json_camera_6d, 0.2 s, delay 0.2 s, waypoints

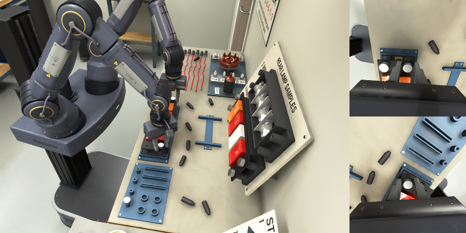R -51 108 928, -2 75 67, -89 29 -35, 31. L -8 -81 1138, -2 74 67, 98 14 -13, 31. Base. Camera 773, 2 -74 -67
{"right": {"position": [-0.051, 0.108, 0.928], "rotation": [0.458, 0.599, -0.656, -0.889, 0.293, -0.353], "gripper": 0.031}, "left": {"position": [-0.008, -0.081, 1.138], "rotation": [0.193, -0.658, 0.728, 0.981, 0.143, -0.131], "gripper": 0.031}, "base": [0.000, 0.000, 0.000]}

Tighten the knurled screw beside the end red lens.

{"right": {"position": [-0.051, 0.108, 0.928], "rotation": [0.980, 0.148, -0.136, -0.200, 0.653, -0.731], "gripper": 0.031}, "left": {"position": [-0.008, -0.081, 1.138], "rotation": [-0.648, -0.520, 0.557, 0.762, -0.424, 0.490], "gripper": 0.031}, "base": [0.000, 0.000, 0.000]}
